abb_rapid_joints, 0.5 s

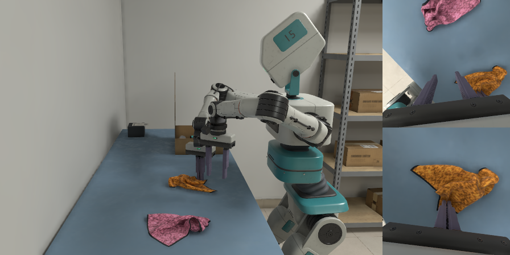R joints 104 14 -114 92 -76 69 6, 450 -37 14, 0 0 -100, 91 -41 0, 2. L joints 121 41 -114 115 -70 78 128, 396 164 118, 0 0 -100, 87 -49 0, 55. Torso joints 303. Base. Camera 527 1413 611, -2 -97 -24, -100 2 0
T_ROB_R: MoveAbsJ [104.1,14.4,-114.4,92.5,-76.2,69.1,6.5], vmax, fine, tool0;
T_ROB_R: g_MoveTo 2.4;
T_ROB_L: MoveAbsJ [121.5,40.8,-114.0,115.1,-69.5,78.4,128.2], vmax, fine, tool0;
T_ROB_L: g_MoveTo 55.2;
Set_torso [303.4];
Set_base [0.0,0.0,0.0];

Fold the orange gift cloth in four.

T_ROB_R: MoveAbsJ [104.5,14.6,-114.1,92.7,-76.0,69.5,6.4], vmax, fine, tool0;
T_ROB_R: g_MoveTo 1.6;
